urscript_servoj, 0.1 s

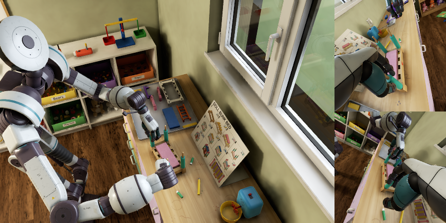R joints 68 45 -43 86 100 -85 -73, 700 -238 203, 1 10 -99, -16 98 10, 44, tips 21 26 153, 34 90 154, 9 90 154. L joints 38 28 -28 119 36 -80 2, 605 81 137, 0 0 -100, -78 63 0, 20, tips 22 -36 153, 34 -77 155, 9 -76 155. Torso joints 496. Base. Camera 843 -1106 1564, -8 70 -71, 100 6 -5
servoj([1.1797, 0.7860, -0.7531, 1.4936, 1.7499, -1.4855, -1.2666]) # right
rq_move(160) # right
set_thumb([0.021, 0.026, 0.153]) # right
set_index([0.034, 0.090, 0.154]) # right
set_middle([0.009, 0.090, 0.154]) # right
servoj([0.6629, 0.4942, -0.4850, 2.0840, 0.6237, -1.3958, 0.0376]) # left
rq_move(212) # left
set_thumb([0.022, -0.036, 0.153]) # left
set_index([0.034, -0.077, 0.155]) # left
set_middle([0.009, -0.076, 0.155]) # left
set_torso([0.496])
set_base([0.000, 0.000, 0.0000])

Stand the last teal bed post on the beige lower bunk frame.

servoj([1.2861, 0.6536, -0.8581, 1.3985, 1.7412, -1.7296, -1.5184]) # right
rq_move(161) # right
set_thumb([0.022, 0.025, 0.153]) # right
servoj([0.6285, 0.4376, -0.4766, 2.1213, 0.4299, -1.4658, 0.2368]) # left
rq_move(174) # left
set_thumb([0.022, -0.028, 0.154]) # left
set_index([0.034, -0.087, 0.155]) # left
set_middle([0.009, -0.088, 0.155]) # left
